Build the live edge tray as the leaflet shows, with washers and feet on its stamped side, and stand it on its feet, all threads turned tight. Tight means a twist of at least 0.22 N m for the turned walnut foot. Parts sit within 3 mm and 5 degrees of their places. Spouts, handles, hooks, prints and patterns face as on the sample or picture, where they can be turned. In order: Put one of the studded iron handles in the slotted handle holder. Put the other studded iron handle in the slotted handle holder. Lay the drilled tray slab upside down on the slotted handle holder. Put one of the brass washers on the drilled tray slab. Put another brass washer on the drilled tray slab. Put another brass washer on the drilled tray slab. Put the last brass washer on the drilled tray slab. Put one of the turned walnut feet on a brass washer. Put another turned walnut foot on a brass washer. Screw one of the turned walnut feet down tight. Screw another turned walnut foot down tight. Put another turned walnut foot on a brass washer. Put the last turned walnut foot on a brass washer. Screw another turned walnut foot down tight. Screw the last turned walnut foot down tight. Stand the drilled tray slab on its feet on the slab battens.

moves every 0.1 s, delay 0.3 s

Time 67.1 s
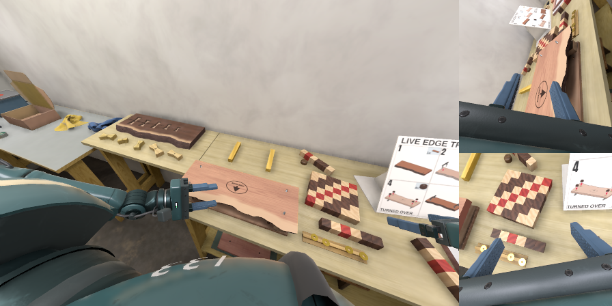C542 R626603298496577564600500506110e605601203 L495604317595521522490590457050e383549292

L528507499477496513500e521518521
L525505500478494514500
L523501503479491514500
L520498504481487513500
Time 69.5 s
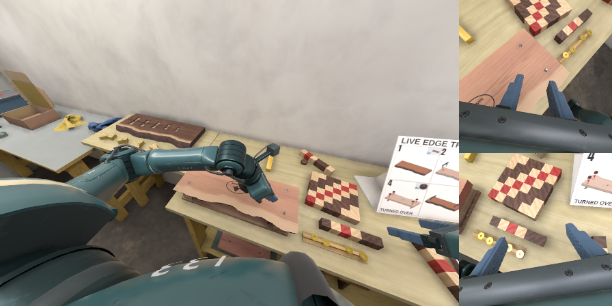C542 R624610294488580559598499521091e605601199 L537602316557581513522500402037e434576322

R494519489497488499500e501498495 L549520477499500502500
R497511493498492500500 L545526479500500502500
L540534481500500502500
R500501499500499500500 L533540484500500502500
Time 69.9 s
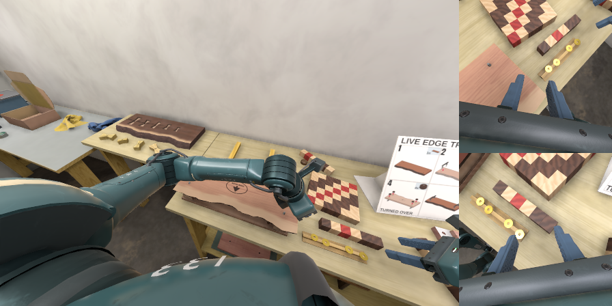C542 R620624287474583549588499547055e604600194 L559606306553584512522500402037e461580321

L523541489500500502500
L516538493
L509529497500500501500
L503520498
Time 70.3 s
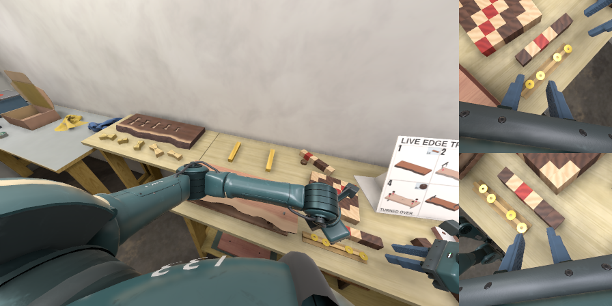C542 R619627285471584546584500554037e604600193 L577620297550586512522500403037e479584313

L501509499
hold
hold
hold
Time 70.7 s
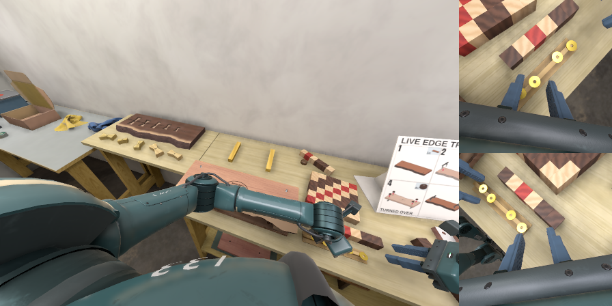C542 R619627285471584546584500554037e604600193 L582633295548587512522501403037e483588308

L501503501
L502507501
L504510500
L505512500
L503511501
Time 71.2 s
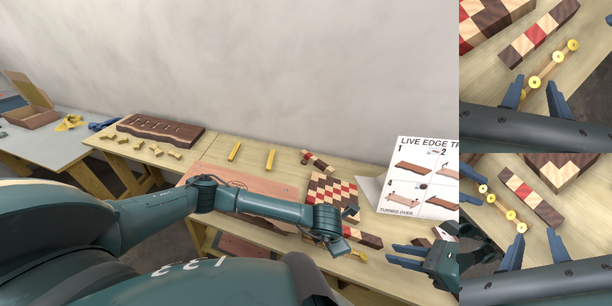C542 R619627285471584546584500554037e605600193 L583634295548587512522501403037e483588308

L501509501
L500506500
L500504499
hold
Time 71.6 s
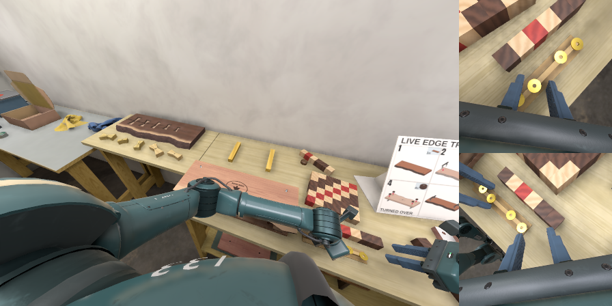C542 R619627285471584546584500554037e604600193 L584639295548587512522501403037e484589306

hold
L500500500500500500482
hold
hold
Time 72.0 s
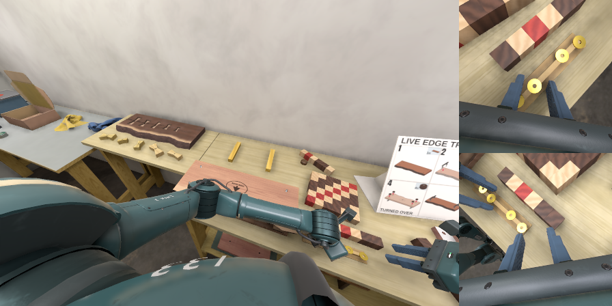C542 R619627285471584546584500554037e604600193 L584640295548587512522501403037e484590305

hold
hold
hold
L500495500500500500497
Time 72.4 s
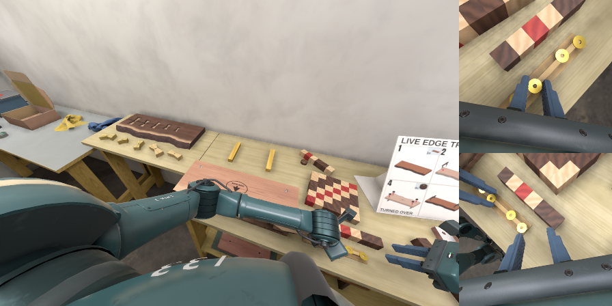C542 R619627285471584546584500554037e604600193 L584641295548587512522501403022e484590305

L500490500
L500483501
R499500501 L500476501
R494499502 L497470502500499500500
R486498505 L492467505500497500500
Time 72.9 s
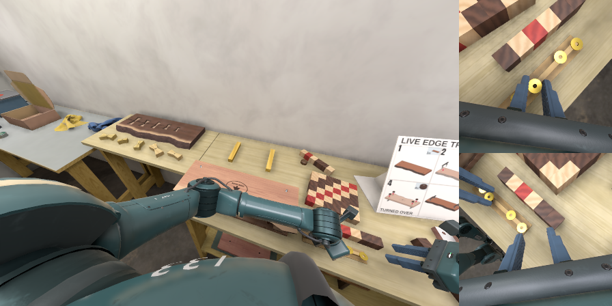C542 R619627285471584546584500554037e604600193 L584638295548587512522501403022e484589306

R475497509 L483467511499495501500
R465496512 L473472516499493501500
R455496515e488512510 L464478521500492501500
R449498518e485514515 L457484525500492501500
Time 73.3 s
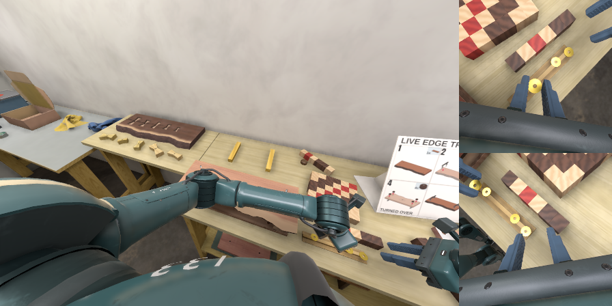C542 R615627286471584546584500554037e604600193 L581624297548587513525501403022e484585310

R447503518e483514516 L453489528499493501500
R449508517e482514515 L451493529499493500500
R457512515e482513512 L450495529500494500500
R467514511e484510509 L451497528500494501500
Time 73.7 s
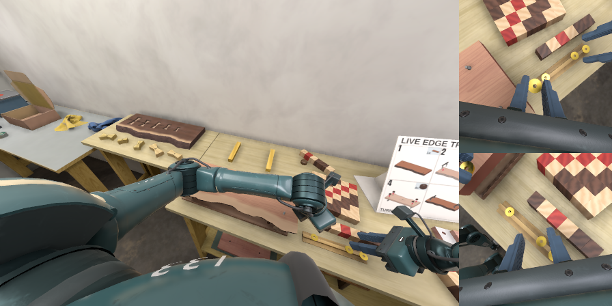C542 R594626294471584546584500554037e599605198 L565615307545587518536501407022e472583317

R478515507500499500500e487507504 L451498528499494501500
R489512504 L451498529499495500500
R495507501 L450498529500495500500
L450500529500495501500
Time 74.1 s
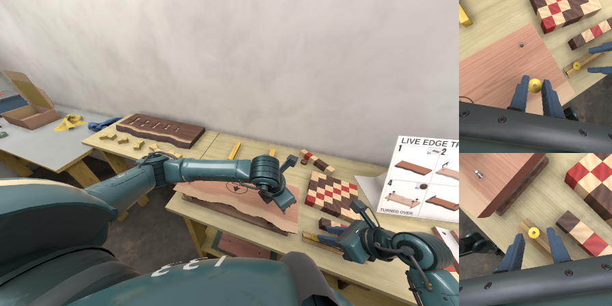C542 R577631299471584546584500554037e592610203 L543613320543588522545500411022e450581321

L450500529500495501500
L450500530500495500500
L450501529500495500500
L450502529500494500500
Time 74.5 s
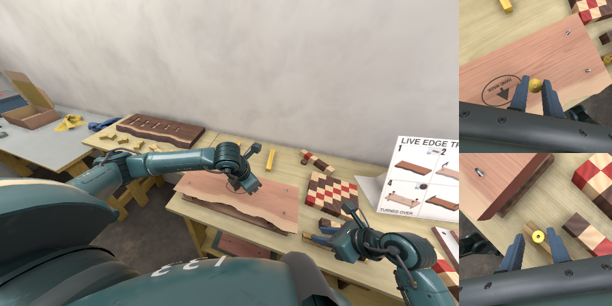C542 R575634300471584546584500554037e589611203 L521612333541588525552500414022e427577320

L450503529500494500500
L450503529501494500500
L450505529501493500500
L452506528500492500500
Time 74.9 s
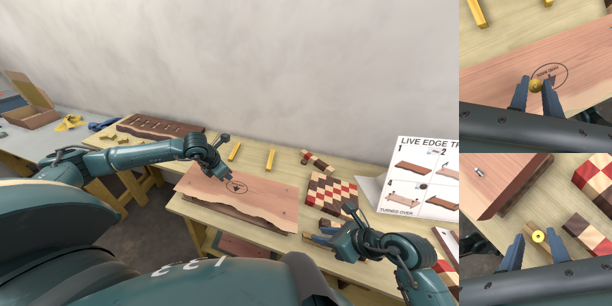C542 R575634300471584546584500554037e589611203 L499613346539588528558500419022e406569312

L457508525500492500500
L465508520501492500500
L475507514501493500500
L485505509500495500500
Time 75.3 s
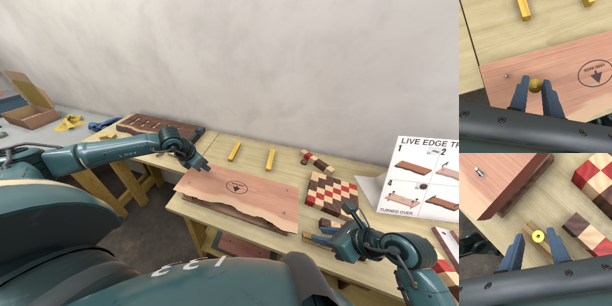C542 R575634300471584546584500554037e589611203 L477615358536588532567500426022e394561304

L493503504
L498501501
hold
hold
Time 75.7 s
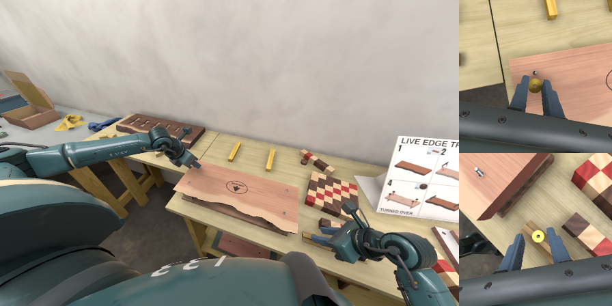C542 R575634300471584546584500554037e589611203 L468618364533587536573500432022e390558300

R500503501
R499506502
R498510503
R499512504
R500511503
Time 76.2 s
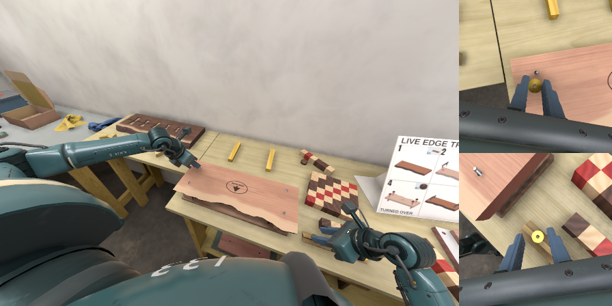C542 R575635300471584546584500554037e589611203 L468618364533587536573500432022e390558300

R500509501
R499506500
R500503500 L500500500500500499500
R500502500
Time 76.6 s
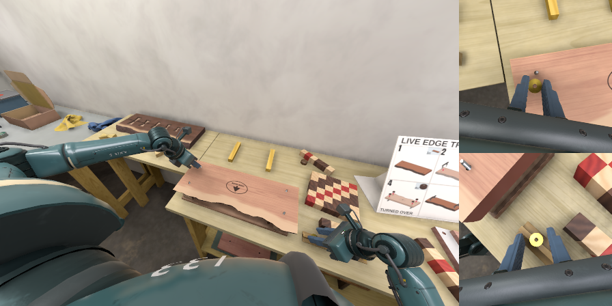C542 R575640302471584545584500554037e588612204 L468618364533587536573500432022e390558300

hold
hold
R500500500500500500482
hold
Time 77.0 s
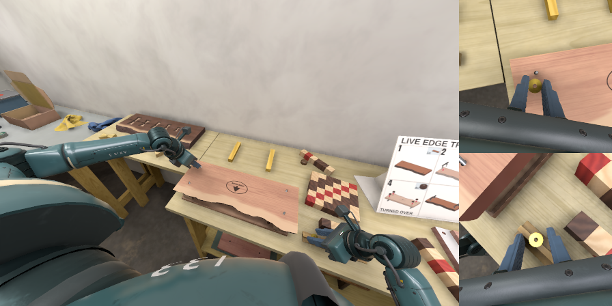C542 R575641302471584546584500554037e588612203 L468618364534587536573500432022e390558300

hold
hold
hold
hold
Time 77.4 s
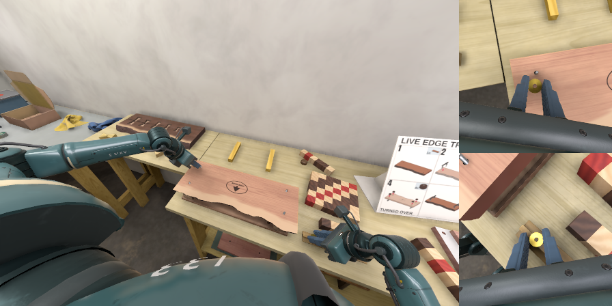C542 R574641301470584545584500555021e588612203 L468618364534587536573500432022e390558300

R502496502
R502489502
R500481501
R500473500e504499508
R499465504500501500500e504499515
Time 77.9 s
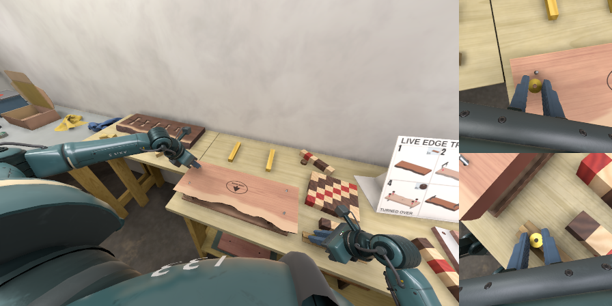C542 R575640302470584545584500554021e588612204 L468618364534587536573500432022e390558300

R496460510500502500500e505498524
R491462519500503500500e503498535
R485468528500503500500e498498545
R480479539500504500500e491498550
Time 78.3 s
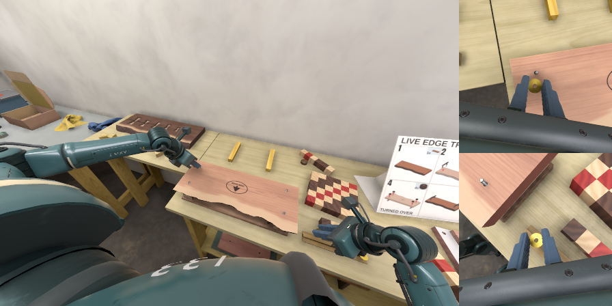C542 R574629302471584546584500554021e590611208 L468618364534587536573500432022e390558300

R477490546500505500500e485496549
R478500543500504500500e483496539
R481507536500504500500
R487510525500503500500
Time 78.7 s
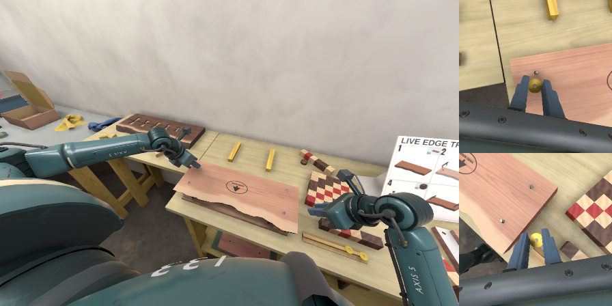C542 R568615314473584547587500549021e589610226 L468618364534587536573500432022e389558300

R493509515501502500500 L500500500
R497506507
hold
hold
